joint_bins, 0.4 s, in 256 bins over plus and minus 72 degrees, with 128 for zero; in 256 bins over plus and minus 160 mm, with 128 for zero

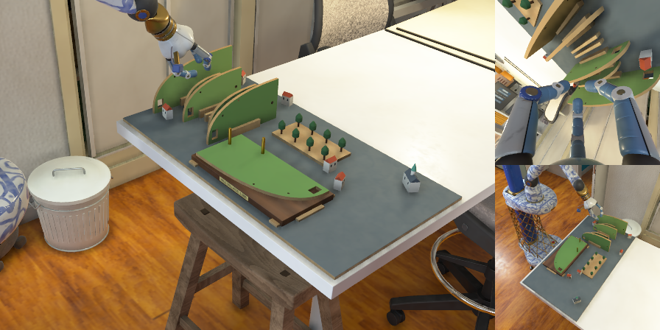R joints -20 29 -28 95 -138 -23 32, 700 -2 166, 64 3 -77, -31 92 -23, 28, tips 0 -22 146, 19 11 146, -18 11 146. Torso joints 583. Base. Camera -175 -1209 864, 55 63 -55, 77 -64 4

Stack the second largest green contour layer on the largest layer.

103 141 105 110 121 104 180 50 128 128 128 128 128 128 128 128 128 128 128 128 128
